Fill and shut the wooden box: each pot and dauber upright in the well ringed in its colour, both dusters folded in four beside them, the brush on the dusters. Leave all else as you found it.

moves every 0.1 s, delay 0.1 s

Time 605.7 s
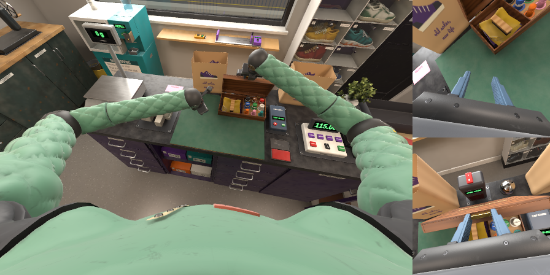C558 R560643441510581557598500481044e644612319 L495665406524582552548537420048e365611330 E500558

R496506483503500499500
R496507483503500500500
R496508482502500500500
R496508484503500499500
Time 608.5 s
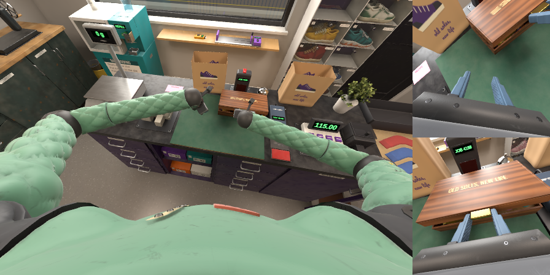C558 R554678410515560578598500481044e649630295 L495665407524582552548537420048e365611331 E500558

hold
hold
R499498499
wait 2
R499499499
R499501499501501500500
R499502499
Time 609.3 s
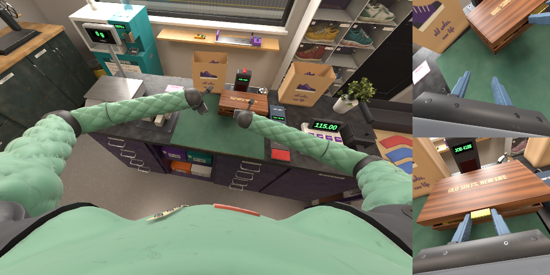C558 R554679410515560578598500481044e649630294 L495665407524582552548537420048e365611331 E500558

R499502499501500500500
R499502499501500499500
R499503499501500499500
R499503499
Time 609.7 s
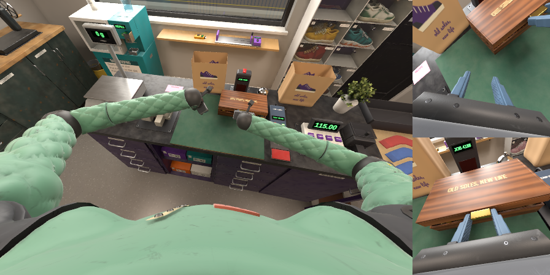C558 R554680410515559579598500481044e648631294 L495665407524582552548537420048e365611331 E500558

R499503499501500500500
R499502499
R499501499
R499501499
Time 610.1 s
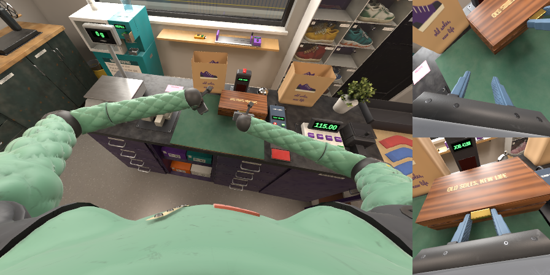C558 R554682410515558580598500481044e648632293 L495665407524582552548537420048e365611331 E500558

R499501499
R499501499
hold
R499500499
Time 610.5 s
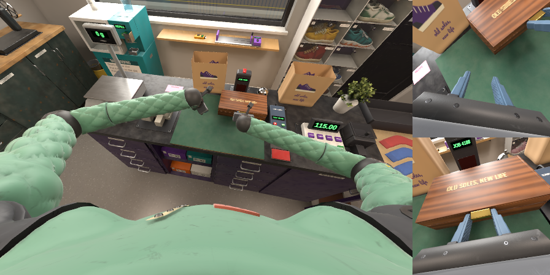C558 R554683410515558580598500481044e648632293 L495665407524582552548537420048e365611331 E500558

R499500499
hold
R499498499
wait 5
R499498499500500500518
hold
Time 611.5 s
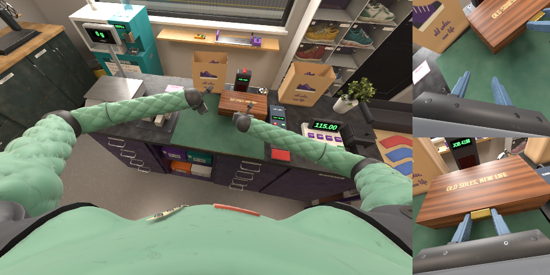C558 R554683410515558580598500481044e648632293 L495665407524582552548537420048e365611331 E500558

hold
hold
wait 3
R499498497501500500503
R499496495501500500507 L499498499500500500505
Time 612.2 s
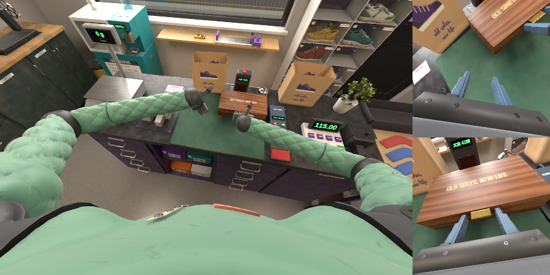C558 R554683409515558580598500481062e648632293 L495665407524582552548537420048e365611331 E500558

R498492492 L497497496
R497487488500500500514 L493495491500500500507
R496483483 L489493487
R496479479500500499504 L487491483500500500506
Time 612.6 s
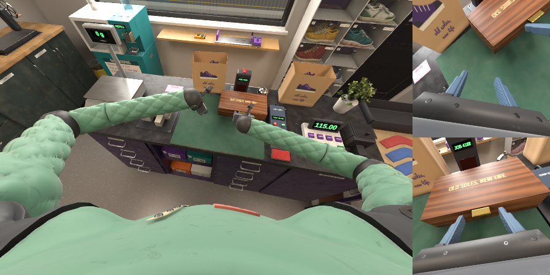C558 R553680405515558580598501481076e650631291 L493664404523582552548537420060e362611329 E500558

R496478476499500500500 L485491481
R497479476497500500504 L485490481500500500506
R499480475497500500500 L484490482
R502480475497500500503 L485491482500500500506
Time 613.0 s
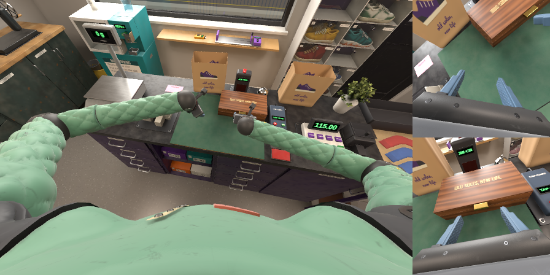C558 R552671396515560579598500481084e654628289 L487660397523582552548537420072e355609324 E500558

R504482475497500501500 L485492482
R506482475497500501504 L486491481500500500507
R508482473497500500500 L485490481e485491491
R510482473497500500504 L485490482500500500506
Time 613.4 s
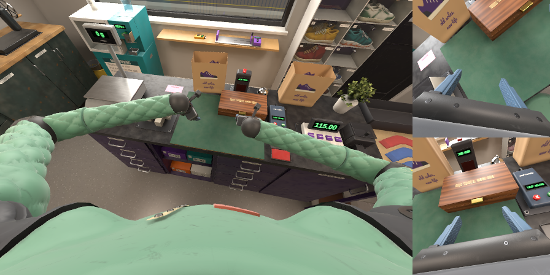C558 R555663385514564576598500482091e660623285 L481657389523582552548537420085e348606319 E500558

R513483473496500501500 L485491482
R515484472496501501503 L485491481500500500506
R516485472497500500500 L486491482
R518486472497500500500 L485491482500500500503
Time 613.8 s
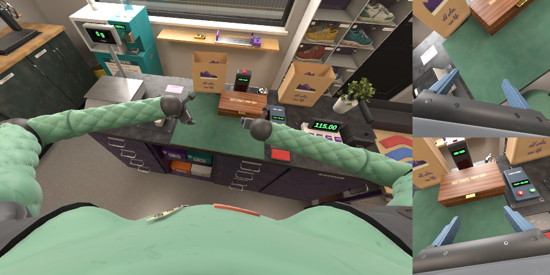C558 R561656373514568572598500481098e669615278 L474653382523582552548537421097e341603313 E500558

R516488476497500500500 L488492484
R512492483498500500500 L491494488
R508495490 L495496493
R503497496500500500503 L497498498
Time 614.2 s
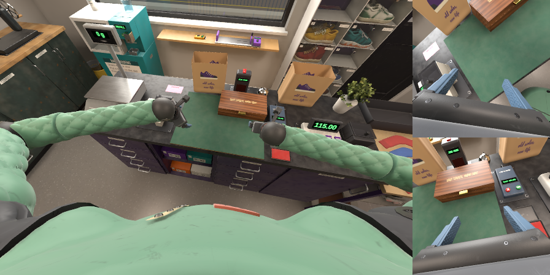C557 R568652365513570570598500481098e675608273 L470650376523582552548537421100e337601310 E500558

hold
R499499499
hold
hold
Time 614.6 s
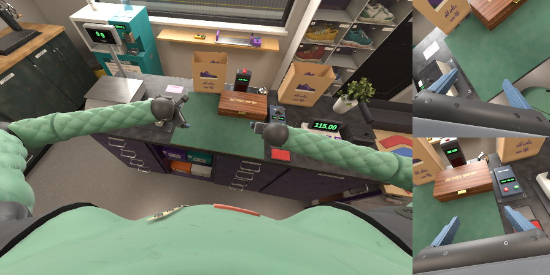C558 R568652364513570570598500481101e675607273 L469650376523582552548537420100e337601309 E500558

hold
hold
hold
hold
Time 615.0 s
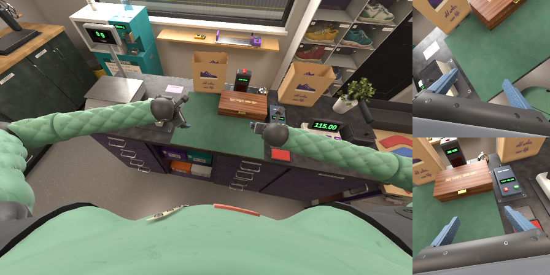C558 R568652364513570570598500481101e675607273 L469650376523582552548537420100e337601310 E500558

hold
hold
hold
hold
